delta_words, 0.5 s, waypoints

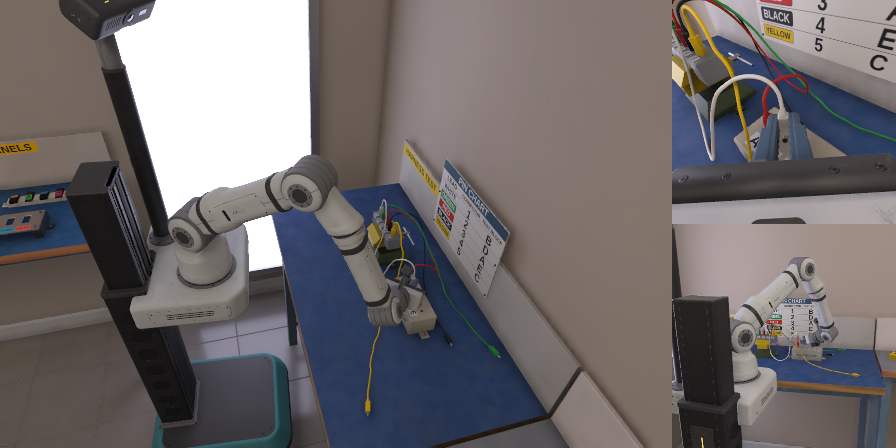R 234 950 877, 44 40 80, 88 0 -48, 10. Base. Camera 1047, 1 64 76, 100 -2 0

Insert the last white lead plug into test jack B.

R left 1 down 17 away 1 tipaway 0 close 10 B500500500
